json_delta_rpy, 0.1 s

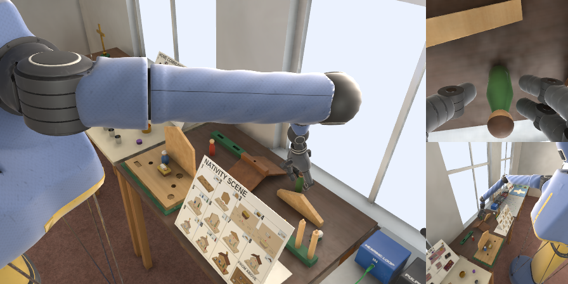R 852 -442 54, 19 -9 -98, 48 88 1, 48, tips 0 -36 177, 15 34 178, -15 34 178. Base. Camera -199 -813 1048, 63 50 -60, 61 -79 -1

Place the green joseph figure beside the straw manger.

{"arm": {"grip": 0.30, "thumb": {"thumb_x": 0.0, "thumb_y": 2.0, "thumb_z": 0.1}, "index": {"index_x": 0.0, "index_y": -1.3, "index_z": 0.1}, "middle": {"middle_x": 0.0, "middle_y": -2.2, "middle_z": 0.1}}}
